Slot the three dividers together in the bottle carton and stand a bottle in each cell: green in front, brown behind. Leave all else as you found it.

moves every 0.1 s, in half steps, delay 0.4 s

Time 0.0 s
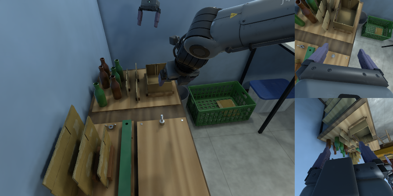C543 R493588494478587456590500456094e572538467 L517598375487583555599505515094e577508294

hold
B500501504
B500504515
B500508529
B500512543
B501515554
B502517563
B502518569
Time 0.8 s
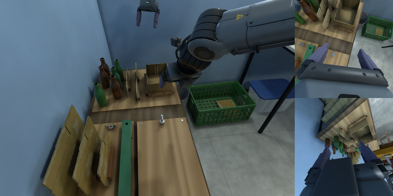C543 R491588489479587455591501459094e571539466 L518598371486583554598505518094e580508293

B503519572
B504519571
B504518567
B503516561
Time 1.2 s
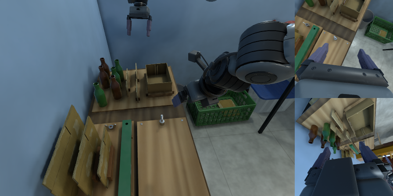C543 R480588457487587452597500475094e564538450 L527598346476583551594505535094e600508280

B503514553
B502511541
B501507528
B501503513
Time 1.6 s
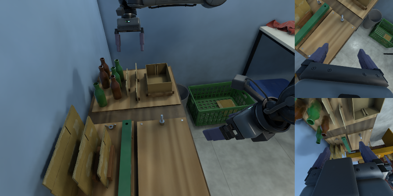C543 R474588416498587451600500497094e557538427 L544598317466583545584505554094e629508269

hold
hold
hold
hold
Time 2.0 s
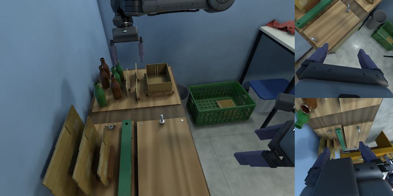C543 R474589395504587451600500508094e556538413 L555598304461583541577505563094e648508266

hold
hold
R499500502
R496506512506500499500
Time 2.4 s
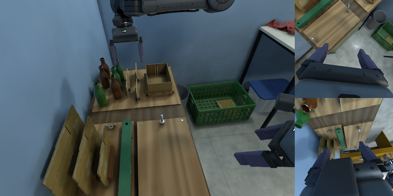C543 R474588395503587451600500508094e556539412 L555598305461583541577505563094e648508266

R492518533514500498500
R486530559524500497500e499510533
R479538583533502498500e502514546
R475544595538502502500e499516558
R471542597539502503500e495514563
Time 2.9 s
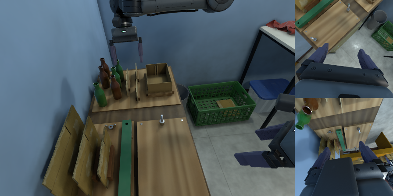C543 R473589397504589454600500508094e555539413 L555598304461583541577505563094e648508266

R473536591537502506500e497510564
R478532580530500506500e499506558
R485524560521500505500e501504544
R491514538514502505500
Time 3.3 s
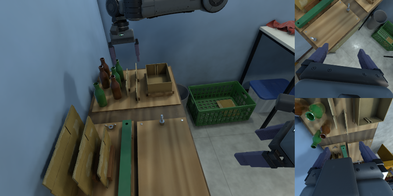C543 R469598415504597477600497507094e554541423 L555598305461583541577505563094e648508266

R496506517508500503500
hold
hold
R500500500500500500460
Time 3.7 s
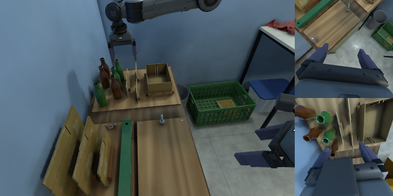C543 R464604431501600498600500506094e554543435 L555598305461583541577505563094e648508266

R500506500500500500460
R497512500500500500460
R495514504
R494514505
R497518505498500499460
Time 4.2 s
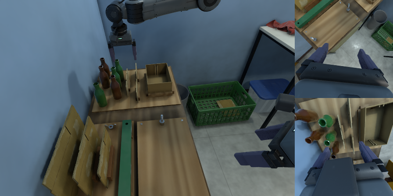C543 R464605432500600500600500506094e554543437 L555598305461583541577505563094e648508266

R495522504500500500460
R494534505500500500460
R493548507
R495566504
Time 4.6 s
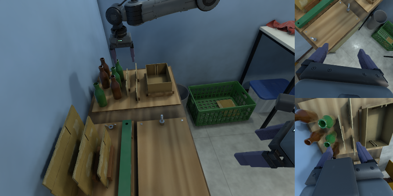C543 R463607433500600500600500506077e553542437 L555598305461583541577505563094e648508266

R499578502
R500572500
R500560500
R500546500
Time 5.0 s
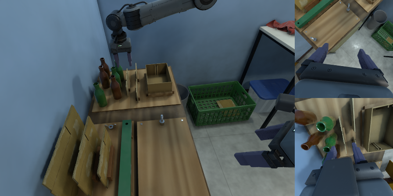C543 R462615434501600500600499506044e550541436 L555598305461583541577505563094e648508266

R500534500499502502484
R500518500
R500506500
hold
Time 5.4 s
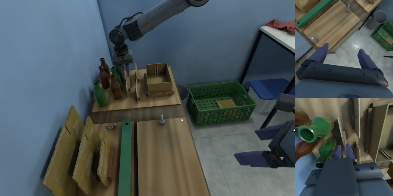C543 R462630434501600500600499506016e543537435 L555598305461583541577505563094e648508266

hold
hold
R500500500
hold
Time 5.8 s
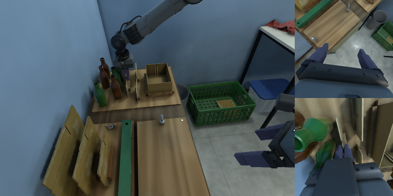C543 R462636434500600499600500505003e540535435 L555598305461583541577505563094e648508266

hold
R500482500
R500460500
R500440500
R503424500
R516418501
R535422502
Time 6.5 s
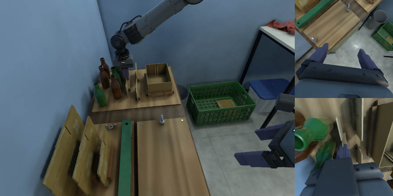C543 R462634434500600499600500505002e541536435 L555598305461583541577505563094e648508266

R563448505
R584476505
R597498504
R599508505
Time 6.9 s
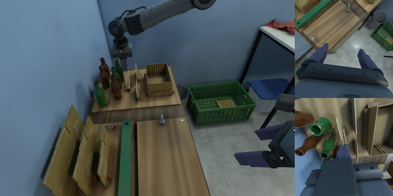C543 R463618434499600499600501505002e551541435 L555598305461583541577505563094e648508266

R598510507
R593510506
R577508505
R557506503
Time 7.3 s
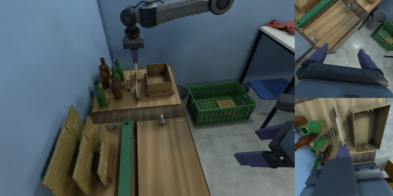C543 R479611435499600499600501505002e569548438 L555598305461583541577505563094e648508266

R533502501
R516502501
hold
hold
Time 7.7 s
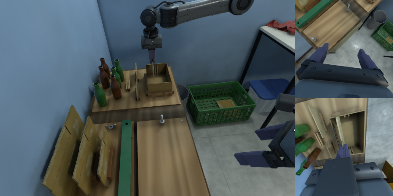C543 R499613436500600499600500505002e589549440 L555598305461583541577505563094e648508266

hold
R500512500
R501526498501498498500
R501532498
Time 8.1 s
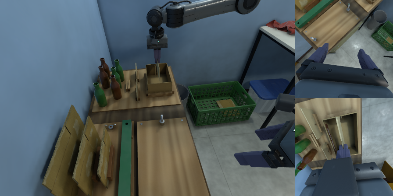C543 R504613437500600499600500505002e593549440 L555598305461583541577505563094e648508266

R498532499502500501500
R498542499e499500492
R500554500e495500489
R502556501e490500486
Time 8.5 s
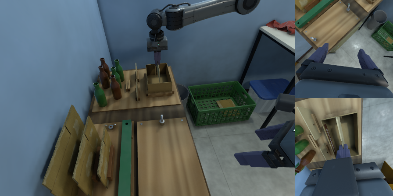C543 R504617437501600500600499506002e593549440 L555598305461583541577505563094e648508266

R500550500e489500488
R500538500e490500493
R500524500500500500514e493500495
R500512500e497500498
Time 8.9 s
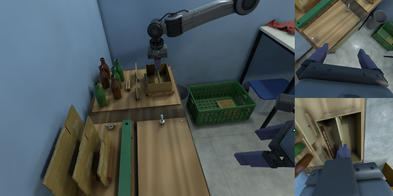C543 R504627437500600500600500506002e591549438 L555598305461583541577505563094e648508266

hold
hold
R500500500
hold
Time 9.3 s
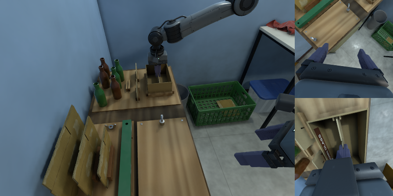C543 R504635437500600500600500506002e589549436 L555598305461583541577505563094e648508266

hold
hold
R500480500
R497460500
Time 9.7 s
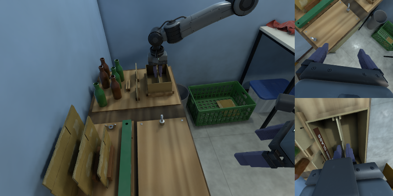C543 R504635437500600500600500506016e589549436 L555598305461583541577505563094e648508266

R485452494504500501500
R466456486509500501500
R442474474516500501500
R423496463524500500500
